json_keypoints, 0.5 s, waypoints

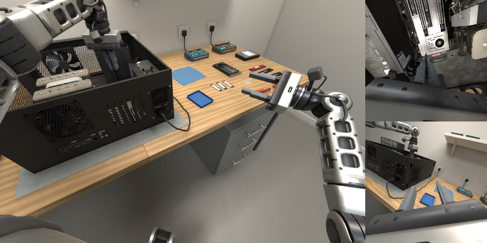R 568 -83 166, 32 95 0, 82 -28 51, 50. L 589 426 153, 6 2 -100, -28 96 0, 8. Camera 118 20 409, 68 18 -71, 25 -97 0
{"right": {"points": [529.1, -196.7, 166.3, 539.2, -73.3, 148.5, 596.6, -92.9, 184.0]}, "left": {"points": [582.7, 423.4, 273.2, 585.5, 439.1, 153.4, 593.3, 412.5, 153.3]}}

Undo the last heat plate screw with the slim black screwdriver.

{"right": {"points": [529.3, -196.7, 166.2, 539.2, -73.4, 148.4, 596.7, -92.9, 183.9]}, "left": {"points": [581.6, 423.2, 276.2, 585.5, 435.1, 156.5, 591.1, 415.9, 156.4]}}
